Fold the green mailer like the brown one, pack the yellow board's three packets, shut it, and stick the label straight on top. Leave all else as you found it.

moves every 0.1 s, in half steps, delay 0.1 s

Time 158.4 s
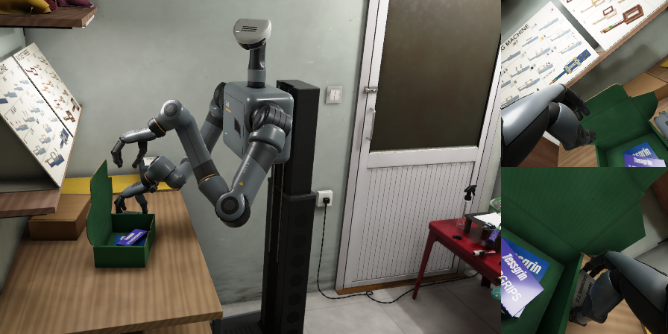C520 R400692630497600509401496510075t516504624i528595625m506596625r484590621e451658709 L407628592475597495594526521028t517476624i526431625m506431625r485431621e493647555

R500508500t500504500i500498500m500499500
Rt500499500i500501500m500501500r500501500
Ri500501500m500502500r500502500
Rt500498500i500502500m500502500r500503500
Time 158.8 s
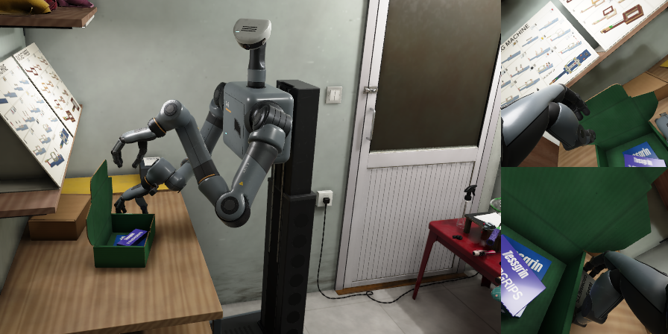C520 R400694629497600509401496510077t516502623i528596625m506597625r484590621e451658709 L407628592475597495594526521028t517476624i526431625m506431625r485431621e493647555

Rt500498500i500502500m500502500r500503500
Rt500493500i500505500m500505500r499507500
Rt500489499i500505500m500508500r499511500
Rt501491499i500503500m500505500r499510500
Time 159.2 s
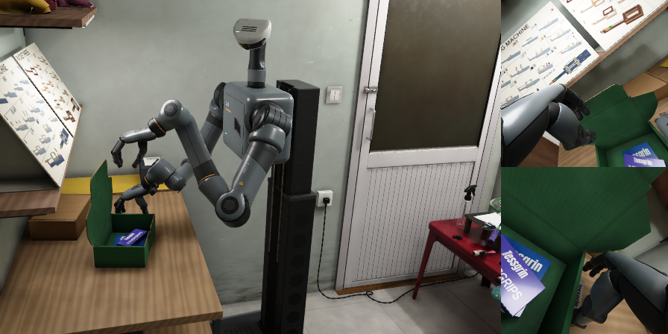C520 R400693630497600509401496510086t516498624i529601625m506600625r483596621e451658710 L407628592475597495594526521028t517476624i526431625m506431625r485431621e493647555

Ri500501500m500502500
Rt501498500
hold
hold
